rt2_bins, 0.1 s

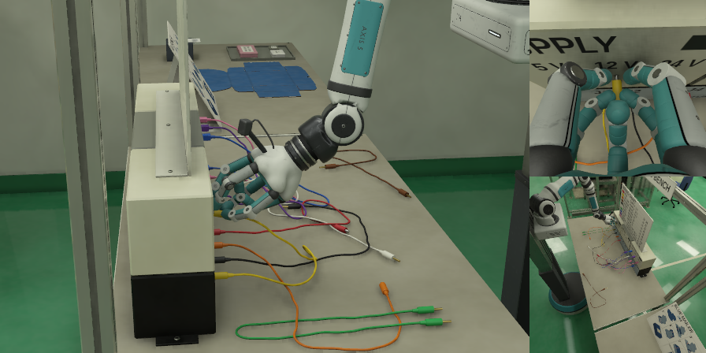R 669 234 174, 80 -3 -60, -51 -57 -64, 22, tips 0 -25 147, 24 -8 146, 6 8 143, 13 -17 93, -11 -2 142. Base. Camera 771 1524 716, -12 -93 -35, -99 13 0

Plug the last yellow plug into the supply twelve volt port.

0 128 128 128 128 128 128 216 128 128 128 128 128 128 133 134 131 128 128 128 121 126 131 128 128 128
